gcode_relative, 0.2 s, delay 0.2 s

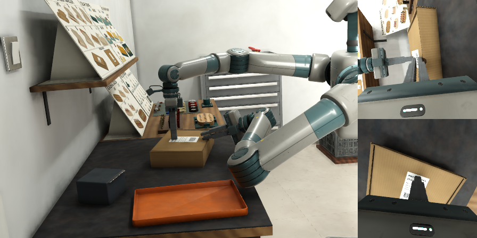R 745 17 77, 1 1 -100, 21 -98 -1, 0. L 616 17 79, 93 -23 -30, -31 -2 -95, 7. Base. Camera 333 1547 519, 24 -94 -23, -97 -23 -8

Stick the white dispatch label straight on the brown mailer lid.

T1 G91 G1 X-24.5 Y-0.3 Z-0.5 A0.0 B0.0 C0.0 S0.2
T2 G91 G1 X-0.3 Y-0.2 Z0.3 A0.0 B0.0 C0.0 S9.2
